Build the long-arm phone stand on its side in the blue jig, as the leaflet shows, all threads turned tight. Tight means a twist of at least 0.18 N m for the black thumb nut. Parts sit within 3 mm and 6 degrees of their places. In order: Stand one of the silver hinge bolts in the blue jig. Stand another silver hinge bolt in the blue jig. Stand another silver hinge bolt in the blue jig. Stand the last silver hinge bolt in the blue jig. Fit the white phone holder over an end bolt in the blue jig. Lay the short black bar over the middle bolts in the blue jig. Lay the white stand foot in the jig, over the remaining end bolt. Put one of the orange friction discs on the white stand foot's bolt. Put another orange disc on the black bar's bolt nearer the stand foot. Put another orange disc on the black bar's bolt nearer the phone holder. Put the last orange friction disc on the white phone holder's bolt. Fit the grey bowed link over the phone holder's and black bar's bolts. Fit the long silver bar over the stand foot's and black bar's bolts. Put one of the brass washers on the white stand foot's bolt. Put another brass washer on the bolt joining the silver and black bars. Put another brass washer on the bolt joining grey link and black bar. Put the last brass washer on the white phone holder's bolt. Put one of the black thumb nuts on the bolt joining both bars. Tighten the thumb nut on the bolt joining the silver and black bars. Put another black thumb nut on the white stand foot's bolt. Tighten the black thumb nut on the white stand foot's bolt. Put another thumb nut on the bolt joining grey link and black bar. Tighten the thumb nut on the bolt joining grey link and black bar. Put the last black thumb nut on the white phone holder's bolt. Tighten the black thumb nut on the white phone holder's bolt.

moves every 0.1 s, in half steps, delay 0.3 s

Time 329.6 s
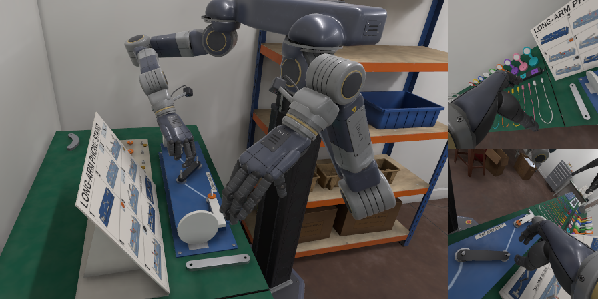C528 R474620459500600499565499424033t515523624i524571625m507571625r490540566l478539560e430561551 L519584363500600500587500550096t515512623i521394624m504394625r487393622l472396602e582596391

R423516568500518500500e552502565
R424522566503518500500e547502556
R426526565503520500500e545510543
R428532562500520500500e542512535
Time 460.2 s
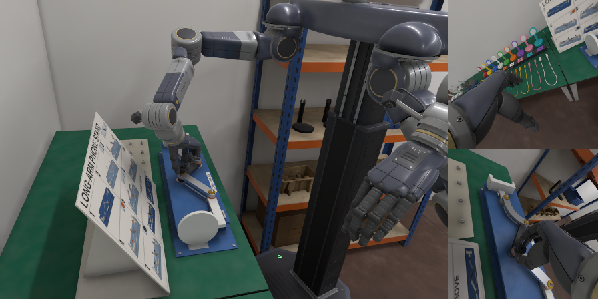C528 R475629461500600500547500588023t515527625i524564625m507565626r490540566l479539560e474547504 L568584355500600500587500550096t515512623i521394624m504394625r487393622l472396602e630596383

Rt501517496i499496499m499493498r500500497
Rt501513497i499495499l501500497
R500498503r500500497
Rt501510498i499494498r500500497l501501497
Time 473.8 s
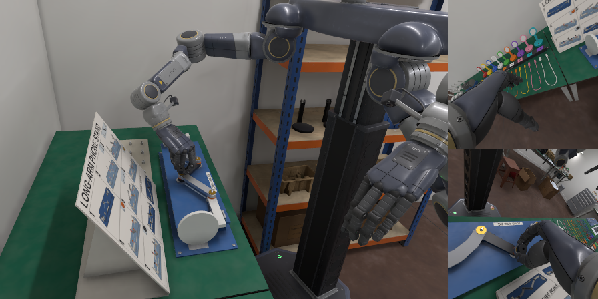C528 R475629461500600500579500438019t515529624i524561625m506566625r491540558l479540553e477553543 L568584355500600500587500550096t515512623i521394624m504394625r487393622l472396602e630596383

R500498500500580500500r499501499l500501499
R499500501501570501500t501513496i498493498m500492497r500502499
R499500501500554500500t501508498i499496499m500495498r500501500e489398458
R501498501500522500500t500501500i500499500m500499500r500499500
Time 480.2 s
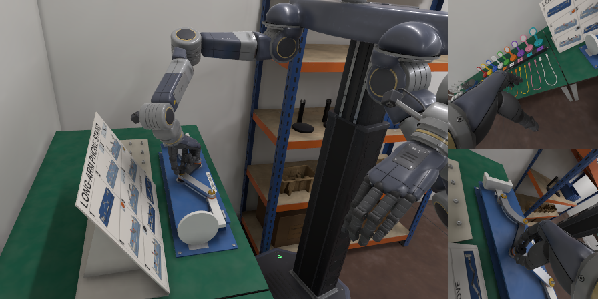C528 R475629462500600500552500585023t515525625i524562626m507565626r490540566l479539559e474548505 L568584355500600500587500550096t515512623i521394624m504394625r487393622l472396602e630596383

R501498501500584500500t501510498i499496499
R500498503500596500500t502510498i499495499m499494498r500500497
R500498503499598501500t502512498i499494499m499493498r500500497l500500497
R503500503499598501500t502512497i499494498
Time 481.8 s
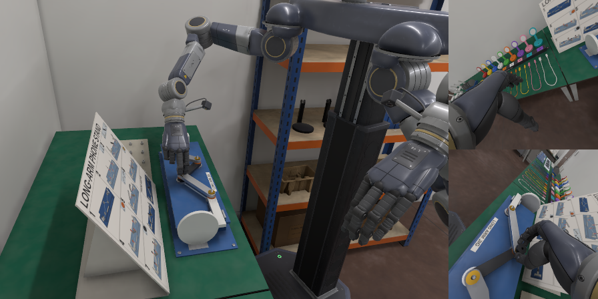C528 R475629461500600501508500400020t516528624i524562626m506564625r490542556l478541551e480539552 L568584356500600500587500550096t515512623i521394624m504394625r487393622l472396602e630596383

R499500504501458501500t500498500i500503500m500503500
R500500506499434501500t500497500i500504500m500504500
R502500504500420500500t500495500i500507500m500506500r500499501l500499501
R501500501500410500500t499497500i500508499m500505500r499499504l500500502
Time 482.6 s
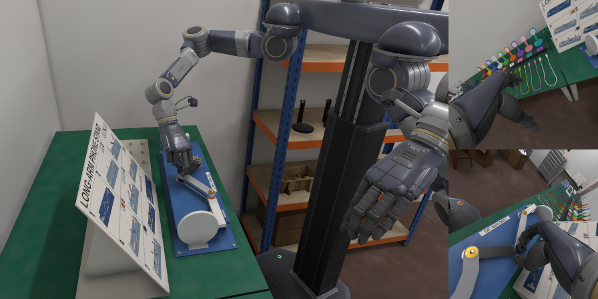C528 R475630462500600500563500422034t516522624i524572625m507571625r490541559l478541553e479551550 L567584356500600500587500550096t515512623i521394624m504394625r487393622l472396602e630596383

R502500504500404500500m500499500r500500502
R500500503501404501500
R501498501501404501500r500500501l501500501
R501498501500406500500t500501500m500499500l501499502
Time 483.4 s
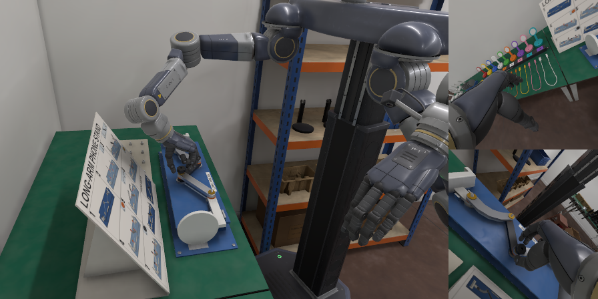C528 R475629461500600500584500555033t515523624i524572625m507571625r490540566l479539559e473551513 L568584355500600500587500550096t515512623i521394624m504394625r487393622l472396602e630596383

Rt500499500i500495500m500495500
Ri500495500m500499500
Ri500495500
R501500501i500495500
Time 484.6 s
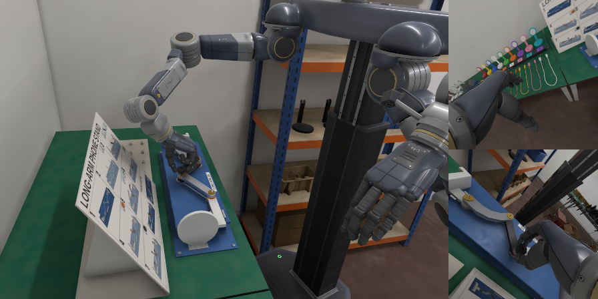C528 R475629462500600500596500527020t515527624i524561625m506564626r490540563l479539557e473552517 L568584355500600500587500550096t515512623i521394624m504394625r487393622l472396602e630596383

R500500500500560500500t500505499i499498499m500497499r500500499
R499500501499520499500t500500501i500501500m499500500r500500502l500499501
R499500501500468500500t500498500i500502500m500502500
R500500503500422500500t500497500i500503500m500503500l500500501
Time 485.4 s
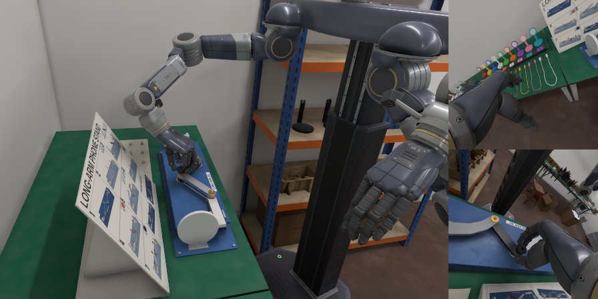C528 R475630462500600500599500516027t515524624i524564625m506567626r491540562l479539555e473553521 L567584355500600500587500550096t515512623i521394624m504394625r487393622l472396602e630596383

R502498504499392501500i499502500r500500502l500500502
R501498501499392501500l500500502
R500500500501394501500r499500502
R499500501501394501500t500502500i500499500m500498500
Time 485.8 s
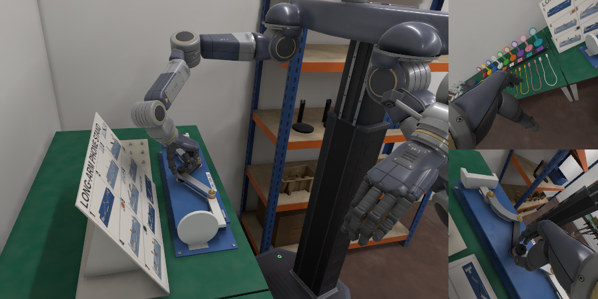C528 R475630462500600499555501584035t515522624i524571626m506571626r491540564l479539558e474549506 L568584355500600500587500550096t515512623i521394624m504394625r487393622l472396602e630596383

R500498503500394500500t500506500i500494500m500494500l500500501
R503498503500394500500
R503500503500422500500t500505500i500494500m500494500
R502500504501466499500t500499500i500494500m500494500
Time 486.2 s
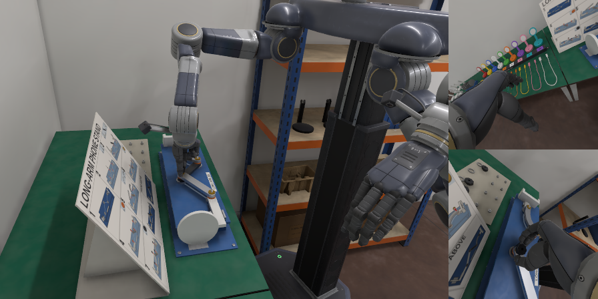C528 R475629461500600500475500597031t515524624i524570626m506569626r490540566l479539559e475541501 L568584355500600500587500550096t515512623i521394624m504394625r487393622l472396602e630596383

Ri500494500m500494500
Ri500494499m500498499
Rt500508498i500498499m500498498
R501498501499524501500t500515497i499497499m500496498r500500497l501500498
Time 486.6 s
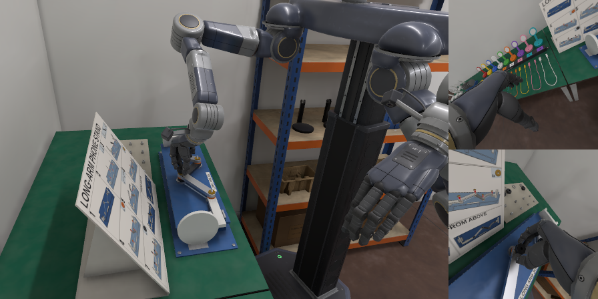C528 R475630462500600501442500582023t516524625i524563626m506562626r490540566l478539560e475538501 L568584355500600500587500550096t515512623i521394624m504394625r487393622l472396602e630596383

R501498501499558501500t501520495i499494498m500493497
R501500501500580500500i499493497l501500497
R500500503500584500500t503518495i499491497m499490496r500500497l501500497
R500498503500584500500t504518495
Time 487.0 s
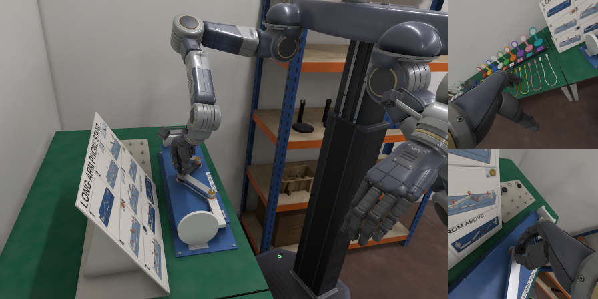C528 R475629461500600500461500592021t514527624i524562626m507562626r490540564l479539558e475540501 L568584355500600500587500550096t515512623i521394624m504394625r487393622l472396602e630596383

R500498503499584499500i498492498r500500497l500500498
R500498503500562500500t505518495r500500497l500500498
R500498503500526500500
Rr500501497l500501498
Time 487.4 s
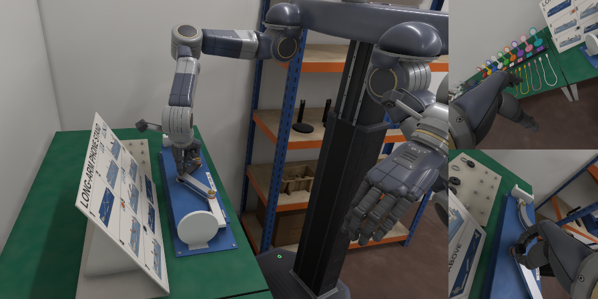C528 R475630461500600500525500597020t513527624i524562625m506562625r490540561l479539555e475546502 L568584355500600500587500550096t515512623i521394624m504394625r487393622l472396602e630596383

R500500503499500501500
hold
R500498503t506518495r500501499l500501498
hold
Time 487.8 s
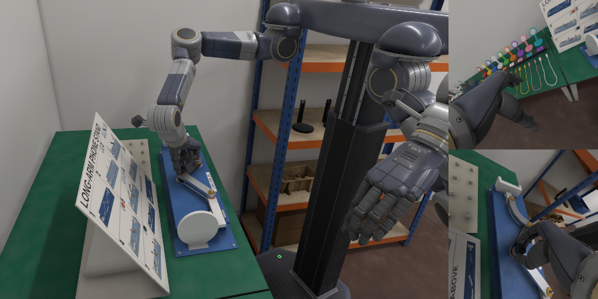C528 R475630461500600500536500593020t514527624i524562625m506562625r490540558l478540553e475547503 L568584355500600500587500550096t515512623i521394624m504394625r487393622l472396602e630596383

R500498503500526500500
R500498503500566500500t506518495r500501499
R500500503500590500500
R500500503500596500500
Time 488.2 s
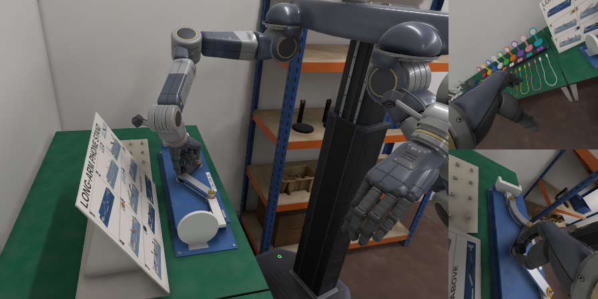C528 R475630461500600500543500590020t514527624i524562626m506562625r490541557l478541551e474548503 L568584355500600500587500550096t515512623i521394624m504394625r487393622l472396602e630596383

R500498503499596501500i498491497r500502499
R500498503499598501500
R500500503499598499500
R500500503499598499500t508518495
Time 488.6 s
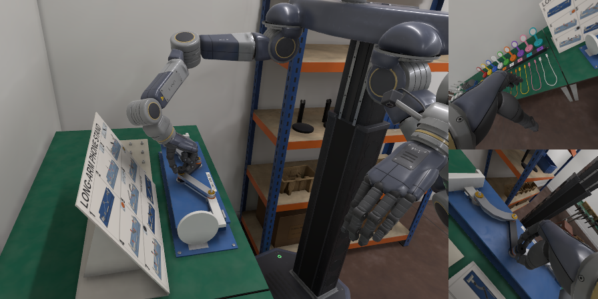C528 R475630461500600500587500549020t514527624i524562626m506562626r490542556l478541551e473551510 L568584355500600500587500550096t515512623i521394624m504394625r487393622l472396602e630596383

R500498503499598501500
R500498503499598501500t511518495
R500498500500572500500
R500498500500534500500
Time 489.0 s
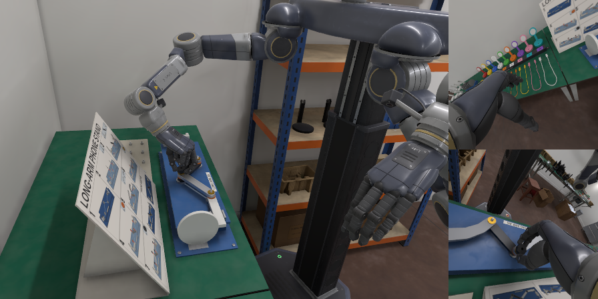C528 R475630462500600500595500469020t511528624i524561625m506563626r490543556l478541551e475554533 L568584355500600500587500550096t515512623i521394624m504394625r487393622l472396602e630596383

R499500499499510501500
Rt500513496i499496498m499486494
hold
Rt498513496i500497499
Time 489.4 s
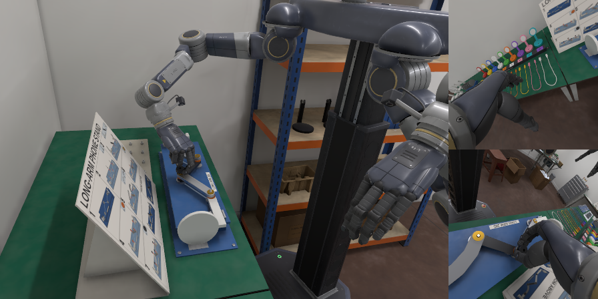C528 R476629462500600501580500440015t521531624i523558624m506564626r490543556l478541551e477554542 L568584356500600500587500550096t515512623i521394624m504394625r487393622l472396602e630596383

hold
Rm500487495
Rt499506499i499499500m500494498
Rt501500500i499500500m499500500
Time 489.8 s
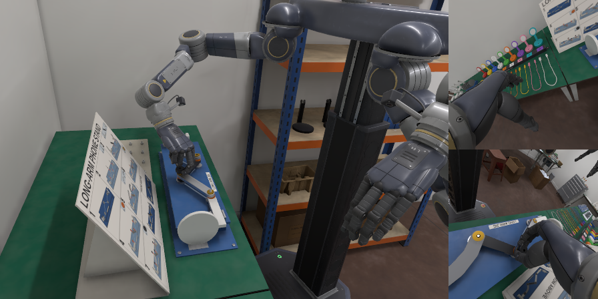C528 R476629462500600500580500440015t520531624i523558624m505564626r490543556l478541551e477554542 L568584355500600500587500550096t515512623i521394624m504394625r487393622l472396602e630596383

Rt500498500i500502500m500501500
Rt500497500i500503500m500503500
Rt500496500i500504500m500503500
Rt499493500i500510500m500508499r500498502l500499501
Rt497495500i500512500m501506499r500499504l500499503
Rt496496500i500512500m501504499r500498507l501498506
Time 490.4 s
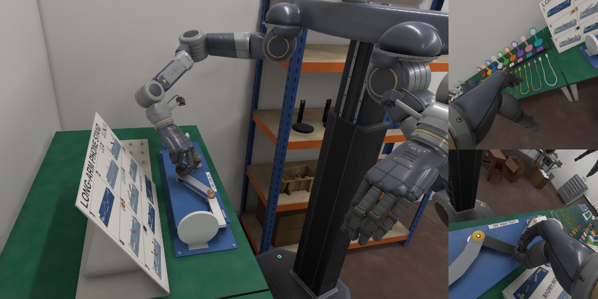C528 R475629462500600500580500440021t520528624i523560624m505567626r490543556l478541551e477554542 L568584355500600500587500550096t515512623i521394624m504394625r487393622l472396602e630596383

Ri501505501m501500500
Ri501500501l501500502
Rr500500502l500500502
Rt499500500i500498500r500500502
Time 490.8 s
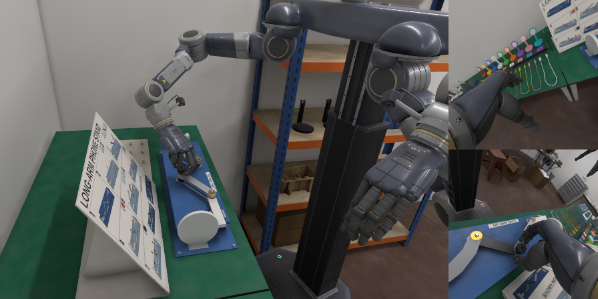C528 R475630461500600500580500440036t517522624i523574625m506573625r490541561l478539555e477554542 L568584355500600500587500550096t515512623i521394624m504394625r487393622l472396602e630596383

Rl500499502
Rr500500502l500500502
Rr500499501
R500488503r500499501
R500472503500504500500
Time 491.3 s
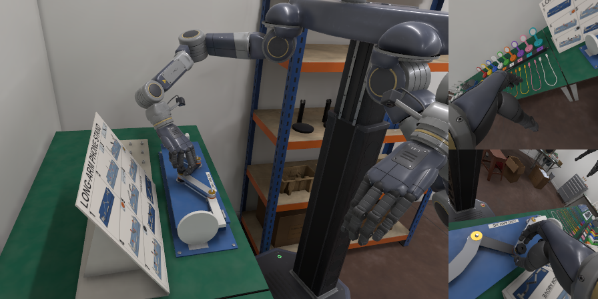C528 R475630461500600500580500440036t515522624i524572625m506572625r490541565l478539559e477554542 L568584355500600500587500550096t515512623i521394624m504394625r487393622l472396602e630596383

R492462517500516500500
R479460538500530500500t500499500i500501500m500501500
R464466559500542500500t500498500m500502500
R449476572500552500500
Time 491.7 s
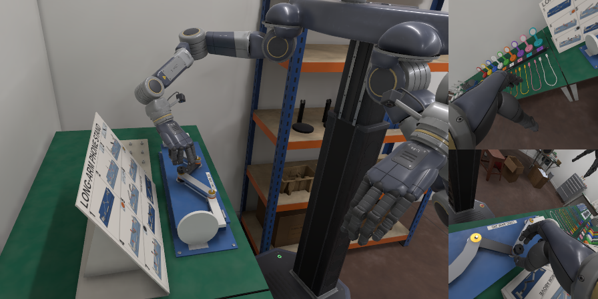C528 R474625463500600500576500435036t515522624i524572625m506572625r490540566l478539559e478551545 L568584355500600500587500550096t515512623i521394624m504394625r487393622l472396602e630596383

R436488574500556500500i500501500
R427496566500556500500
R418502553500556500500
R410510537500556500500
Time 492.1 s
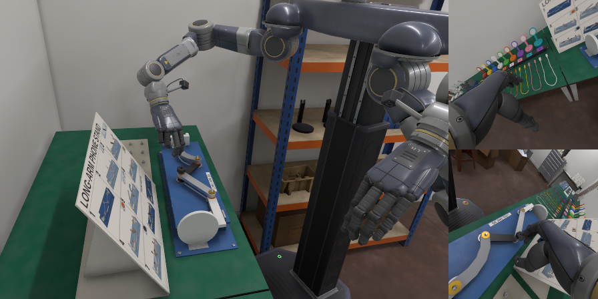C528 R465619475500600500552500414039t515520624i524573625m506574625r490540566l478539559e483546558 L568584356500600500587500550096t515512623i521394624m504394625r487393622l472396602e630596383

R406518524500556500500
R404524511500558503500
R408530501500556503500
R410538495501556501500
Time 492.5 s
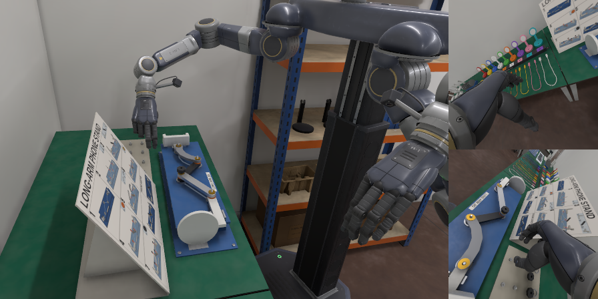C528 R443621486501600500505500400039t515520624i524574625m506574625r490540566l478539559e488546565 L568584356500600500587500550096t515512623i521394624m504394625r487393622l472396602e630596383

R422546494501554501500
R437550495500548503500
R455546497500538503500
R473538500499528501500
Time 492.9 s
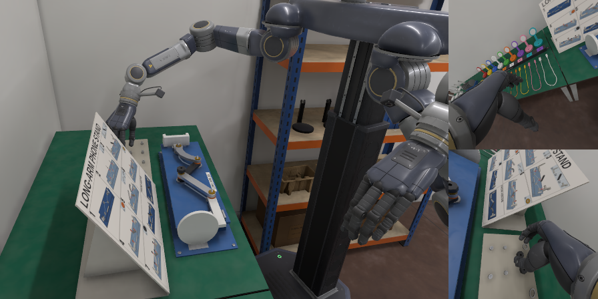C528 R423630486501600500463501407039t515520624i524574625m506574625r490540566l478539559e483548558 L567584356500600500587500550096t515512623i521394624m504394625r487393622l472396602e630596383

R487526502499516501500
R497510500501506501500e498510493
Re498502496
R503498500
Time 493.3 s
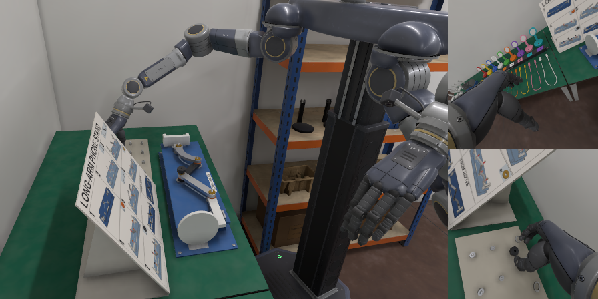C528 R415638486500600500443500418039t515520624i524574625m506574625r490540566l478539559e481551553 L567584356500600500587500550096t515512623i521394624m504394625r487393622l472396602e630596383

hold
hold
hold
hold
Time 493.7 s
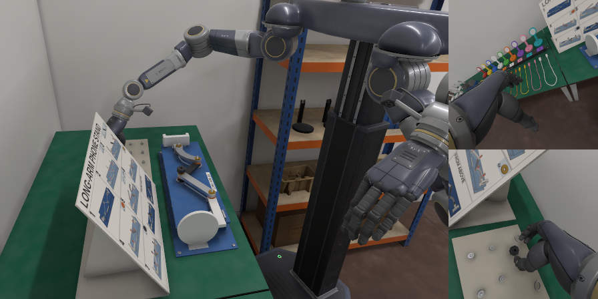C528 R415639486500600500442500418039t515520624i524574625m506574625r490540566l478539559e481551553 L568584356500600500587500550096t515512623i521394624m504394625r487393622l472396602e630596383

R503498497
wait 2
R501502501
R501514501
R501526501
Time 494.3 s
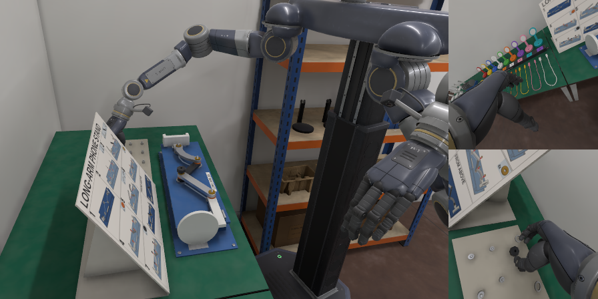C528 R416639485500600500443500418039t515520624i524574625m506574625r490540566l478539559e481551552 L568584356500600500587500550096t515512623i521394624m504394625r487393622l472396602e630596383

R501530501
R501528501499502501500
R501522501
R501514501500500500500
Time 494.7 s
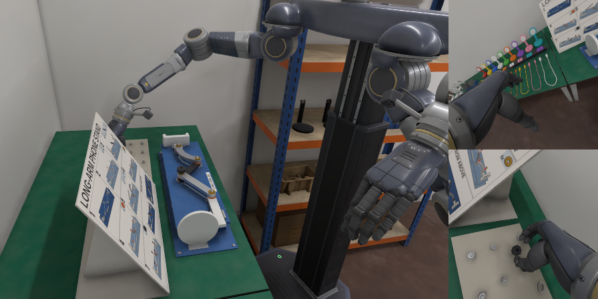C528 R415643485500600500443500418039t515520624i524574625m506574625r490540566l478539559e481554552 L568584356500600500587500550096t515512623i521394624m504394625r487393622l472396602e630596383

R501504501
hold
hold
Rt500504500i500496500m500495500
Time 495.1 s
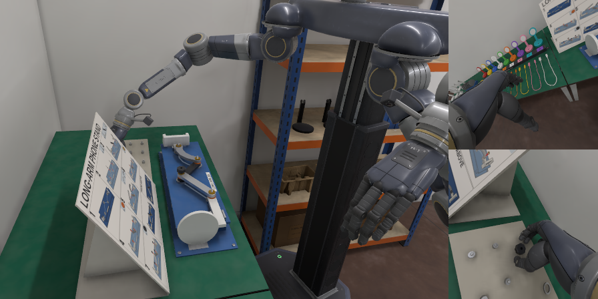C528 R415647485500600500442500419039t515520624i524574625m506574625r490540566l478539559e481558551 L568584356500600500587500550096t515512623i521394624m504394625r487393622l472396602e630596383

Rt500505500i500495500
Ri500495500m500495500
Rt500504500i500495500m500495500
Rt500503500i500495500m500495500
Rt500503500i500495500m500495500
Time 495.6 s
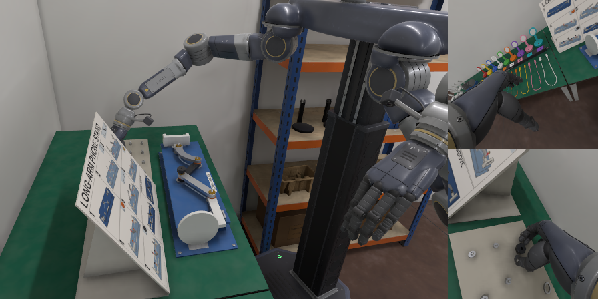C528 R415647485500600500442500419030t515524624i524569625m506569625r490540566l478539559e481558551 L568584356500600500587500550096t515512623i521394624m504394625r487393622l472396602e630596383

Rt500504500i500495500m500494500
Rt500499500i500499500m500497500
Rt500504499i499498499m500498499
Rt501509498i499497499m500497498r500500497l501500497
